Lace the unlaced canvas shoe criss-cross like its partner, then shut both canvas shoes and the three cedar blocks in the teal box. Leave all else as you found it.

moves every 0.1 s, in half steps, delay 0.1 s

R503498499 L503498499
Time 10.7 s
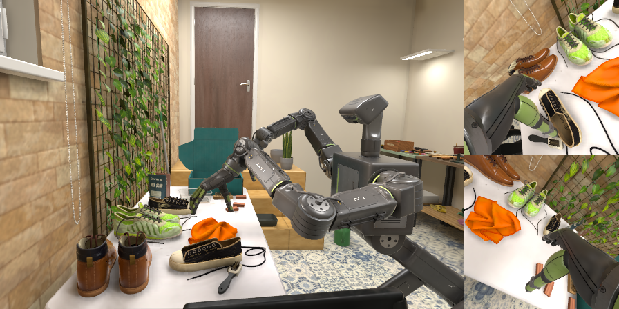C508 R506569567500600500400500493096t515488623i521606624m504606625r487607622l472604602e588502616 L481574474499600500600501507096t515512623i521394624m504394625r487393622l472396602e546558418

R503494499 L503494499
R503486499e500490500 L503488499e500490500
R501476498e498478499 L501476498e500478500
R501466498e498466499 L501466498e500468500
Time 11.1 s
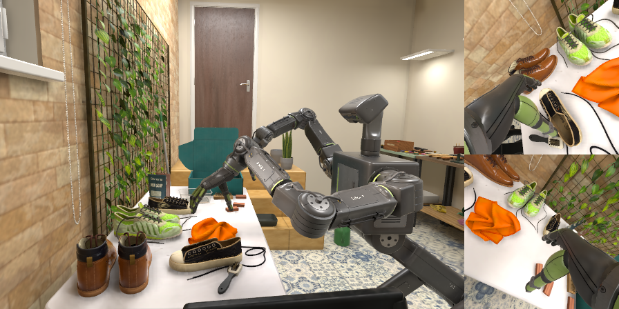C508 R506568567500600500400500493096t515488623i521606624m504606625r487607622l472604602e588501616 L481572474500600500600500507096t515512623i521394624m504394625r487393622l472396602e546557418

R503460499e498460499 L503460499e500462500
R503450499e500456500 L503452499e500456500
R503442499e503454499 L503442499e499450502
R503446499e503456499 L503446499e499454502
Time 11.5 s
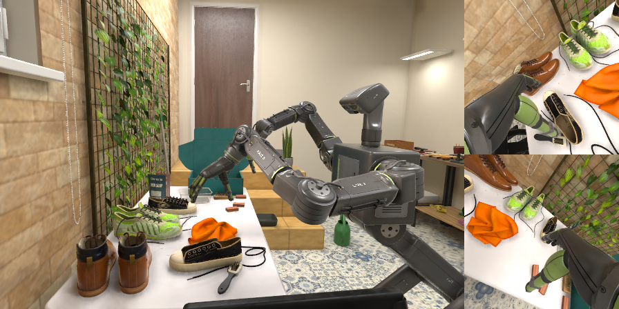C508 R506558567500600500400500493096t515488623i521606624m504606625r487607622l472604602e588493616 L481563474500600500600500507096t515512623i521394624m504394625r487393622l472396602e546549419

R503456497e500460500 L503456499e500458500
R503460497e498460499 L501462498e500462500
R501460498e498460499 L501460496e500462500
R501460498e498460499 L503458499e500462500
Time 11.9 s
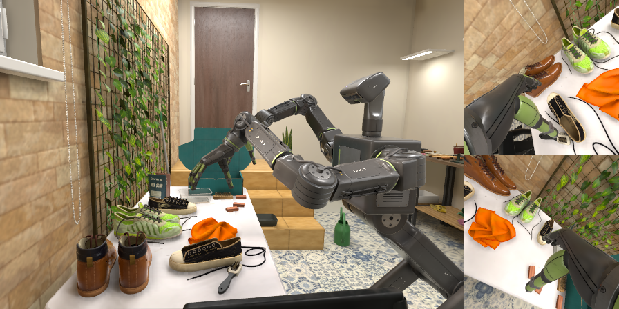C508 R506549567500600500400500493096t515488623i521606624m504606625r487607622l472604602e589484616 L481554474500600500600500507096t515512623i521394624m504394625r487393622l472396602e546539419

R503458499e500460500 L503456499e500460500
R503458499e500460500 L503458499e500460500
R503458499e498460499 L503460499e500462500
R503458499e498460499 L503460499e500462500
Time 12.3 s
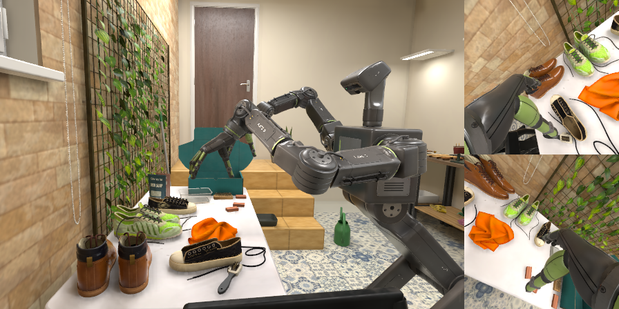C508 R506540567500600500400500493096t515488623i521606624m504606625r487607622l472604602e589475616 L481545474499600500600501507096t515512623i521394624m504394625r487393622l472396602e546531419

R503456499e498460499 L503456499e500458500
R503458499e498460499 L503458497e500460500
R503458497e498460499 L503458497e500462500
R503458497e498460499 L503460499e500462500
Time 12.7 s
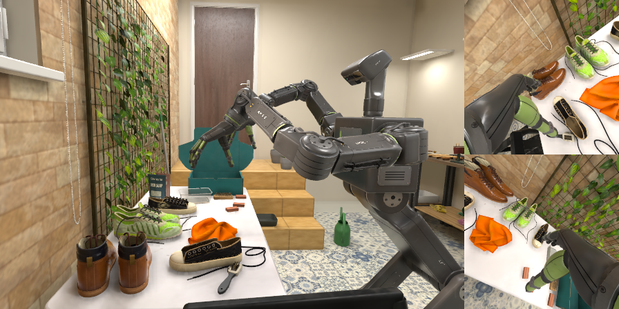C508 R506531567500600500400500493096t515488623i521606624m504606625r487607622l472604602e589466616 L481536474500600500600500507096t515512623i521394624m504394625r487393622l472396602e546522419

R503458499e498460499 L503458499e500460500
R503458499e498460499 L503458499e500460500
R503456499e498458499 L503456499e500460500
R503456499e498458499 L503456499e500458500
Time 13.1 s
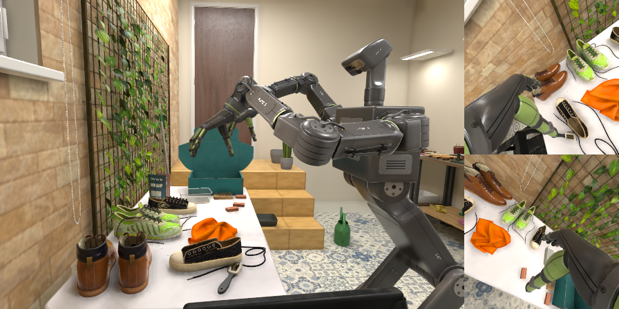C508 R506523567500600500400500493096t515488623i521606624m504606625r487607622l472604602e589458616 L481527474500600500600500507096t515512623i521394624m504394625r487393622l472396602e546513419

R503460499e496460499 L503460497e500462500
R503470497e494462498 L503470497e501468498
R503480497e494472498 L503480499e501478498
Re496486499
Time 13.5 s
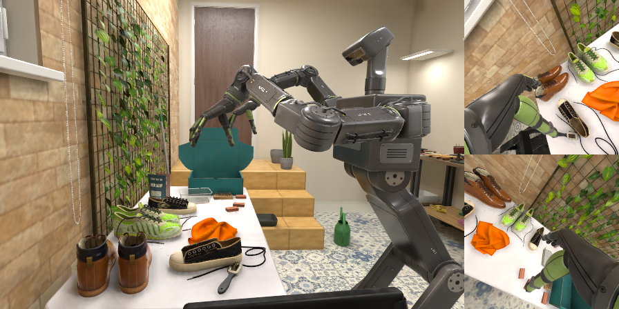C508 R506515567500600500400500493096t515488623i521606624m504606625r487607622l472604602e589449616 L481520474500600500600500507096t515512623i521394624m504394625r487393622l472396602e546505418

hold
L503496497
hold
R503494499
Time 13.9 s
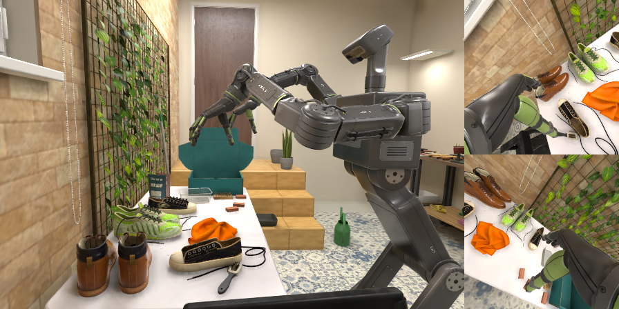C508 R506515567500600500400500493096t515488623i521606624m504606625r487607622l472604602e588447616 L481520474500600500600500507096t515512623i521394624m504394625r487393622l472396602e546504418

hold
B506501505
B516504515
B528507526
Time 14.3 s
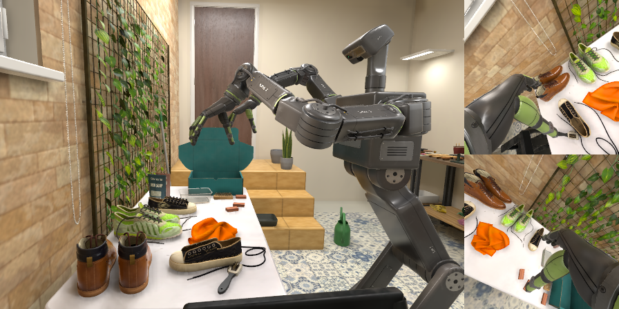C508 R505514566500600500400499492096t515488623i521606624m504606625r487607622l472604602e587447616 L481519473499600500600501508096t515512623i521394624m504394625r487393622l472396602e546504418

B538510534
B545512539
B547513542
B546512541
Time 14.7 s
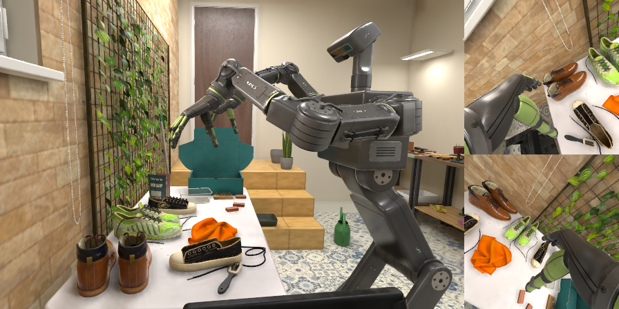C508 R481515546500600500402500482096t515488623i521606624m504606625r487607622l472604602e562447606 L467520451500600500598500518096t515512623i521394624m504394625r487393622l472396602e540504405

B540511536
B532509529
B521506520
B509502509
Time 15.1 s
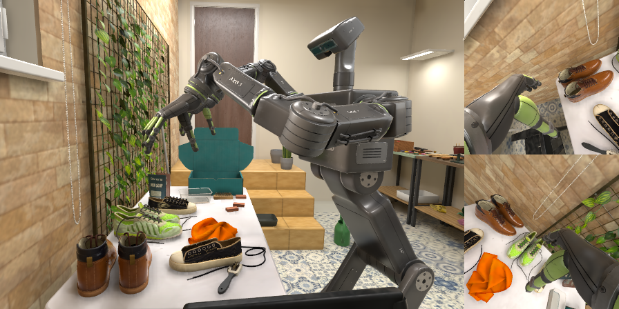C508 R462515525500600500404500472096t515488623i521606624m504606625r487607622l472604602e535447593 L458520429500600500596500528096t515512623i521394624m504394625r487393622l472396602e534504390

hold
hold
hold
hold
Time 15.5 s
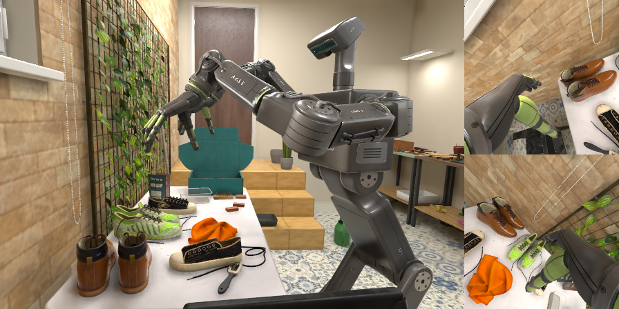C508 R462514524500600500404500471096t515488623i521606624m504606625r487607622l472604602e532447591 L459519429499600500596501529096t515512623i521394624m504394625r487393622l472396602e534504388

L494504494
hold
hold
hold
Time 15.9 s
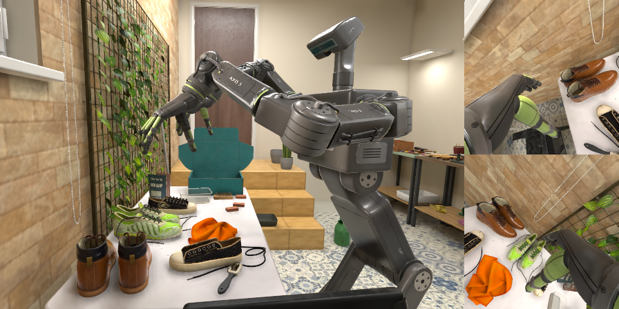C508 R461515524500600500404500471096t515488623i521606624m504606625r487607622l472604602e531447590 L457520428500600500596500529096t515512623i521394624m504394625r487393622l472396602e534504388

hold
R501498503 L503498499
R499500508500502500500
R498502518500506500500
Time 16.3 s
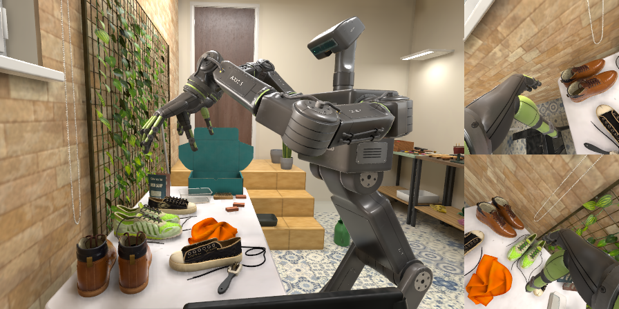C508 R461515524500600500404500471096t515488623i521606624m504606625r487607622l472604602e531447591 L458519428500600500596501529096t515512623i521394624m504394625r487393622l472396602e534504388

R498502531500508500500
R498504544499510502500e510528533
R499508552499512502500e512540540
R501516559498512499500e513546542
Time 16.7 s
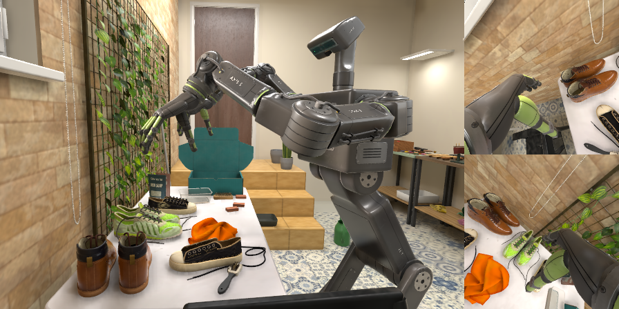C508 R460516532500600499403499478096t515488623i521606624m504606625r487607622l472604602e533451595 L458520428500600500596500529096t515512623i521394624m504394625r487393622l472396602e534504388

R501524564498514499500e515552543
R502530562498516499500e515558543
R507538559499516497500e513570542
R509546554498514495500e511582542
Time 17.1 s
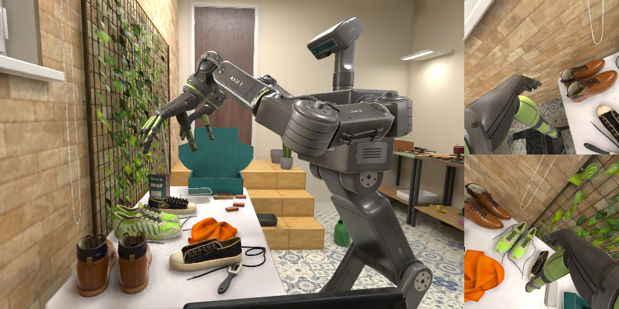C508 R460523546500600497401500489096t515488623i521606624m504606625r487607622l472604602e537463605 L458520428500600500596500529096t515512623i521394624m504394625r487393622l472396602e534504388

R512554544496512494500e509586535
R514562532496512494500e507596530
R516568516496510492500e499600521
R515570499496506492500e490608509
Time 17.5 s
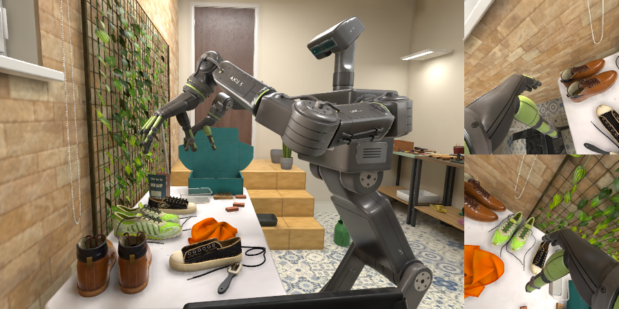C508 R462536555504600493400504498096t515488623i521606624m504606625r487607622l472604602e539483613 L458520428500600500596500529096t515512623i521394624m504394625r487393622l472396602e534504388

R517570481494502492500e487612500
R517568463494500494500e483614488
R514558446495496496500e473610474
R516556429496494494500e465610461
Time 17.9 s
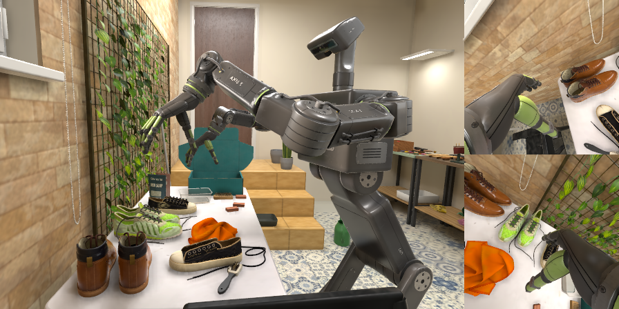C508 R465551550510599489400510499096t515488623i521606624m504606625r487607622l472604602e536506614 L458519428500600500596500529096t515512623i521394624m504394625r487393622l472396602e534504388

R514544416497492497500e460600450
R515532408498490499500e458590443
R516522404497488501500e457580435
R517512400497486503500e456570430
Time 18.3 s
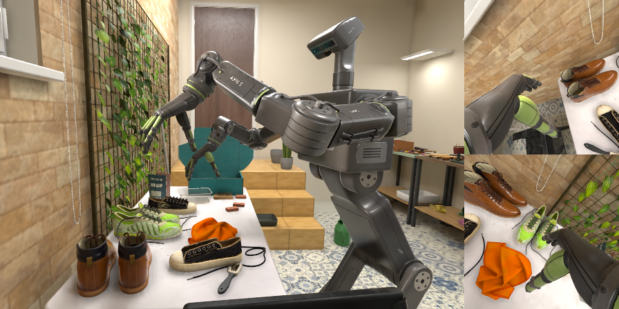C508 R468561531513598487401512492096t515488623i521606624m504606625r487607622l472604602e528528603 L458520428500600500596500529096t515512623i521394624m504394625r487393622l472396602e534504388

R518500398496486505500e457558426
R518492403497486508500e458548424
R518486409499486508500e462538426
R520484418499488508500
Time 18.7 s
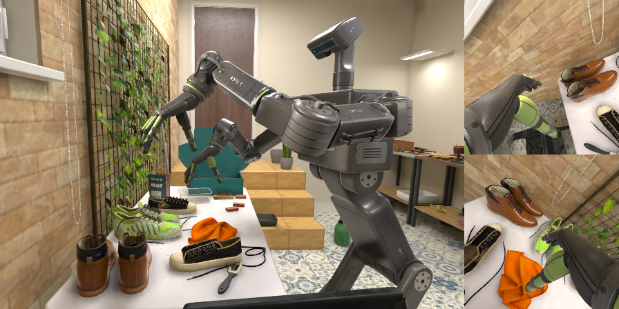C508 R471561510511599487402508482096t515488623i521606624m504606625r487607622l472604602e519541588 L458520428500600500596500529096t515512623i521394624m504394625r487393622l472396602e534504388

R521480427497490508500
R521482438497490508500
R517482449500492506500
R515484461501494504500
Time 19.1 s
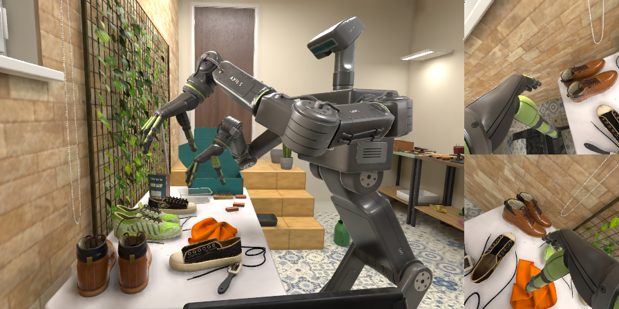C508 R475558495506599487404503474096t515488623i521606624m504606625r487607622l472604602e512545575 L458520428500600500596500529096t515512623i521394624m504394625r487393622l472396602e534504388

R512486472499494504500
R508492484499496504500
R504496493
hold
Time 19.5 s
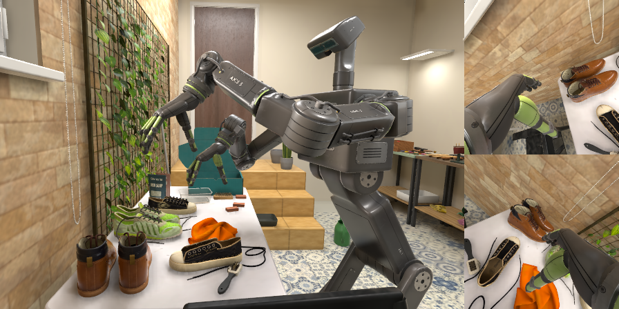C508 R476556489504599487404500471096t515488623i521606624m504606625r487607622l472604602e510546569 L458520428500600500596500529096t515512623i521394624m504394625r487393622l472396602e534504388

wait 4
R504496501
hold
hold
R503498499
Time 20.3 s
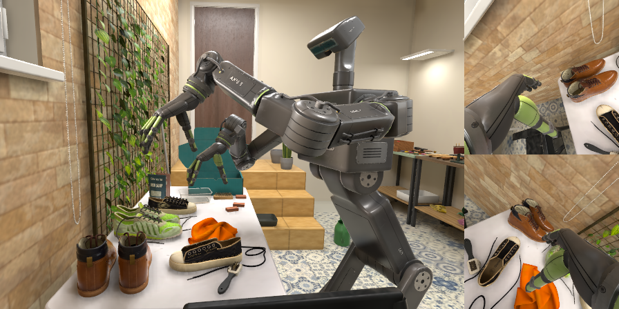C508 R476556489504599487404500471096t515488623i521606624m504606625r487607622l472604602e509546569 L458520428500600500596500529096t515512623i521394624m504394625r487393622l472396602e534504388

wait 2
Ri501500500r500495501
Rm501500500r500472499l501485506
Ri502500500m502500500r501440477l505454502
Rr502441452l507437478
Rr505466447l506453454
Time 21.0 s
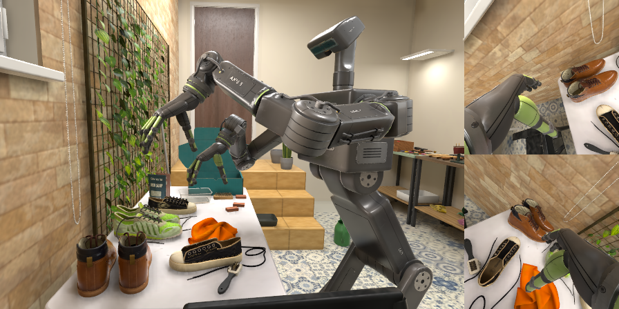C508 R476556489504599487404500471096t515488623i522605624m505606625r485574619l473585609e509546569 L458520428500600500596500529096t515512623i521394624m504394625r487393622l472396602e534504388

Rr503492468l504481457
Rr500500492l500500479
Rr500500498l500501493
R508506488501506498500t500509501i501488501m500491500r499500497 L513506492502506501500
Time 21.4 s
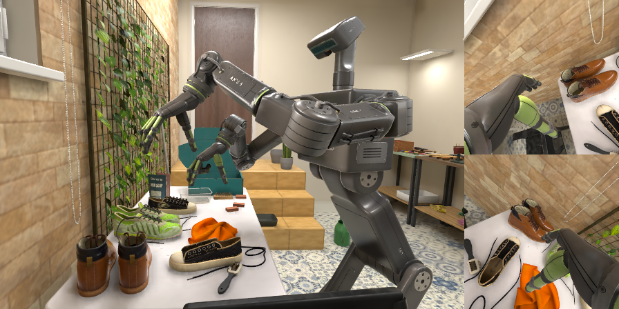C508 R476556489504599487404500471096t515488623i523606624m506606625r491540569l478539562e509546569 L458520428500600500596500529096t515512623i521394624m504394625r487393622l472396602e534504388

R525526458499522496500t500512501i501485501m500488500l501500498 L538528469504522499500
R541542429500536494500t500513501i500487500m500488500 L560548447509536499500
R548548415500542494500t500512500i500489500m500488500 L569556435511542499500
R548548415500542494500t500513500i500488500m500488500 L568554437511542499500
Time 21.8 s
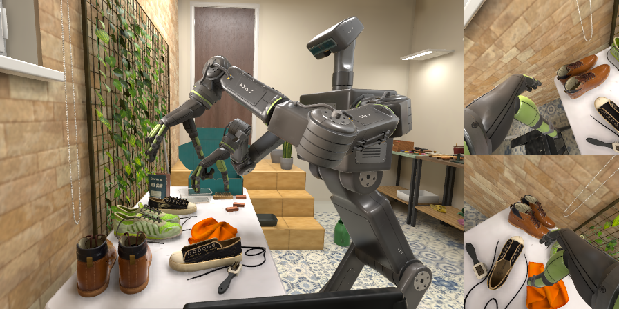C508 R481561482505599486401503485079t515499624i524591625m506595625r490540566l479539560e509551558 L464525423500600503599499515096t515512623i521394624m504394625r487393622l472396602e542510379

R545548422500540494500t500512500i500488500m500488500e507516405 L566550444509540499500
R543546428500538494500t500511500i500495500m501489500e461462428 L562550449509538499500
R538548433498540493500t500504500i500496500m501495500e438428434 L562550449509540499500
R531552439498540493500t500503500m500496500e452434429 L562552447509542499500
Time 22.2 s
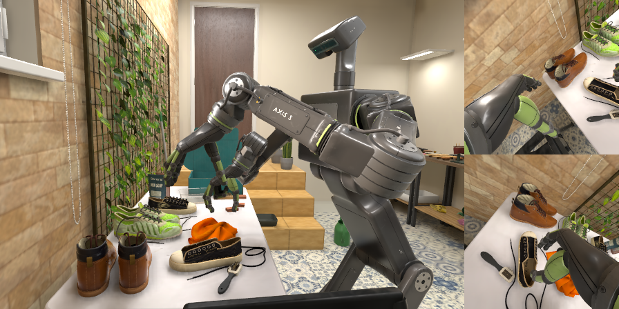C508 R491572463505599485401508515051t515513624i524578625m506581625r490540566l479539560e508553537 L478537410503599510599498485096t515512623i521394624m504394625r487393622l472396602e562518367

R524558441499524496500t500499500i500499500m500499500e480460434 L566554444509542499500
R517562443501510498500t501510499i499495500m500494499r500501499l500500499e504488444 L562548449509538499500
R511564449t500501500i500499500m500499500r500501500l500499500e519508456 L535526472506522500500
R507560460t500510499i500495499m500495499r500500499l500500499 L510506495
